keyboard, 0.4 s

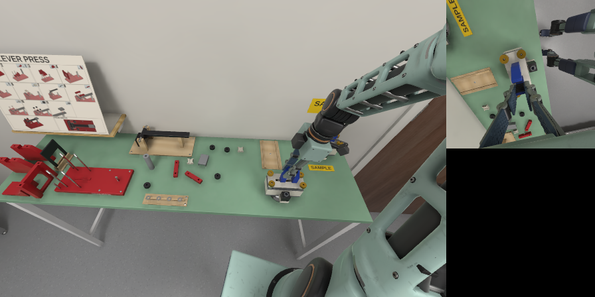R 225 551 359, -18 98 1, -7 0 -100, 19. Base. Camera 712, 0 77 64, 100 0 0

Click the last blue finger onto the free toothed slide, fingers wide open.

> a1 r6 s1 x9
